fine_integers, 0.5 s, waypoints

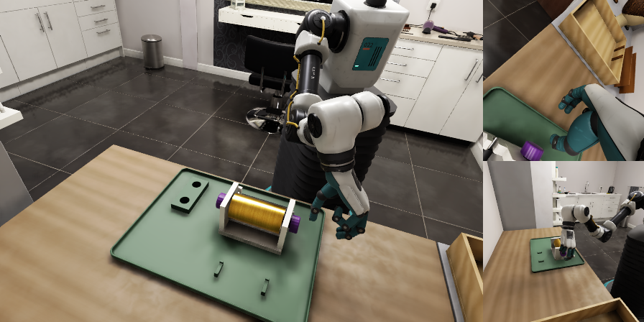R 606 -302 99, 5 -32 -95, 51 82 -25, 46, tips 15 16 124, 24 77 125, 7 77 126, -10 40 66, -22 39 60. Base. Camera 952 -566 538, -78 16 -61, 14 99 7
60637,-30218,9857,7719,28681,-4533,4616,1493,1599,12443,2368,7719,12545,657,7710,12556,-980,4026,6599,-2153,3869,5954,0,0,0

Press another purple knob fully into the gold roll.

59809,-27738,17018,8065,26887,-2621,7511,1493,199,12443,2368,9219,12545,657,9210,12556,-987,4032,6544,-2130,3865,5958,3,5,3
